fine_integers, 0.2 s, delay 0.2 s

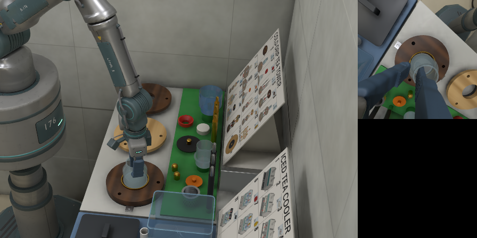R 510 -66 95, -3 1 -100, -60 80 3, 18. Base. Camera 1070 -1076 1213, -30 72 -63, 92 40 2
50969,-6648,9520,9928,-29553,-366,1788,0,0,0

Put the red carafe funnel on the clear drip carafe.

50862,-5300,12994,9820,-29665,-428,1788,3,7,0
